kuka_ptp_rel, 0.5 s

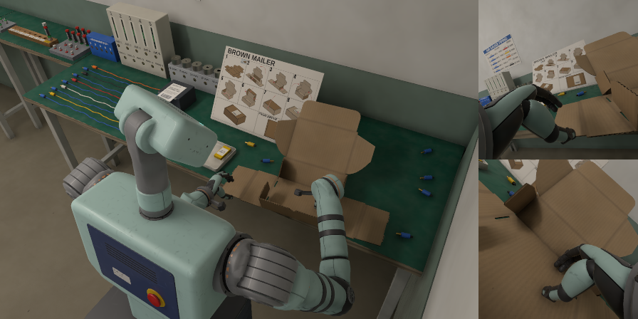R joints 32 25 -19 98 51 -86 48, 546 -154 16, 0 13 -99, 98 19 2, 39, tips 13 14 104, 18 66 105, 3 66 105. L joints 20 34 -56 130 -6 -100 133, 417 104 56, 59 -27 -76, -77 -47 -42, 43, tips 12 -11 105, 17 -67 105, 4 -67 105. Torso joints 236. Base. Camera -280 -434 1037, 59 42 -70, 54 -84 -5

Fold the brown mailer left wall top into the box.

R: PTP_REL {A1 0.01, A2 0.02, A3 0.02, A4 0.07, A5 0.04, A6 -0.07, A7 0.04}
R: GRIP(49.1)
R: SET_thumb({thumb_x -0.8, thumb_y -1.4, thumb_z 0.4})
L: PTP_REL {A1 -4.54, A2 -6.77, A3 -0.63, A4 -8.55, A5 -12.67, A6 -12.21, A7 4.32}
L: GRIP(43.2)
